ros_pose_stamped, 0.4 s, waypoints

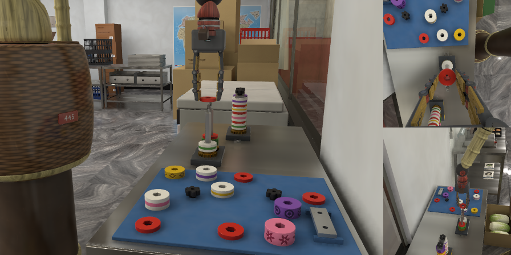R 449 305 210, 0 0 -100, -93 -36 0, 47. Base. Camera 935 -570 361, -51 82 -25, 85 53 0
pose: {position: {x: 0.4489, y: 0.3051, z: 0.2098}, orientation: {x: -0.826, y: 0.564, z: 0.000, w: 0.002}}
gripper: {position: 0.0469}
base: {forward: 0.0000, left: 0.0000, turn_left: 0.000}

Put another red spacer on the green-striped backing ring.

pose: {position: {x: 0.4498, y: 0.3054, z: 0.1320}, orientation: {x: -0.828, y: 0.560, z: -0.001, w: 0.003}}
gripper: {position: 0.0380}
base: {forward: 0.0000, left: -0.0001, turn_left: 0.000}
